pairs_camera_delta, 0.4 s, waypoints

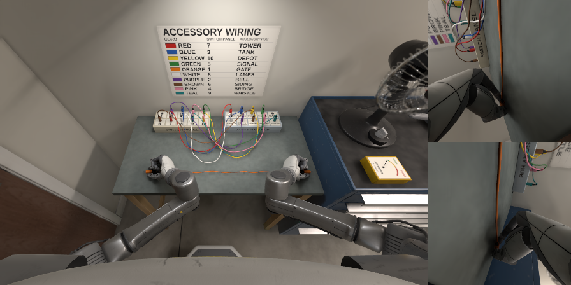R 381 121 764, 87 30 39, 2 -81 58, 5, tips 16 35 135, 17 66 136, 6 47 81, -11 43 71. L -264 121 765, -87 29 40, 0 81 -58, 5, tips 16 -36 134, 17 -66 136, 7 -47 80, -11 -43 71. Base. Head 0 54. Camera 703, 0 -58 -81

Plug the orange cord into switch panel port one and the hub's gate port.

R: position x=+0 y=+1 z=+1 rotation rx=-0.2 ry=-0.1 rz=+0.0 grip=-5 thumb thumb_x=+1 thumb_y=+9 thumb_z=-1 index index_x=+1 index_y=-10 index_z=+0 middle middle_x=+0 middle_y=+0 middle_z=+0 ring ring_x=+0 ring_y=+0 ring_z=+0 | L: position x=+0 y=+1 z=+2 rotation rx=-0.2 ry=+0.2 rz=-0.1 grip=-5 thumb thumb_x=+1 thumb_y=-7 thumb_z=-1 index index_x=+1 index_y=+9 index_z=+0 middle middle_x=+0 middle_y=+0 middle_z=+0 ring ring_x=+0 ring_y=+0 ring_z=-1 | base forward=+0 left=+0 turn_left=+0.0 | head pan=+0.2 tilt=+0.0
